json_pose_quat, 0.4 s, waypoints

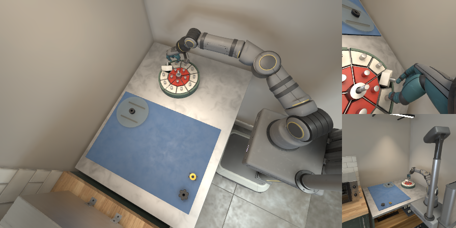R 688 -174 115, 2 -11 -99, 99 13 0, 15, tips 13 20 104, 13 59 105, 5 37 62. Base. Camera 374 345 855, 24 -28 -93, -90 -43 -10
{"arm": {"position": [0.688, -0.174, 0.115], "rotation": [0.044, 0.659, 0.750, -0.036], "gripper": 0.015, "thumb": [0.013, 0.020, 0.104], "index": [0.013, 0.059, 0.105], "middle": [0.005, 0.037, 0.062]}, "base": [0.000, 0.000, 0.000]}

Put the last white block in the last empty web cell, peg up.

{"arm": {"position": [0.691, -0.178, 0.114], "rotation": [0.152, 0.550, 0.815, -0.100]}}
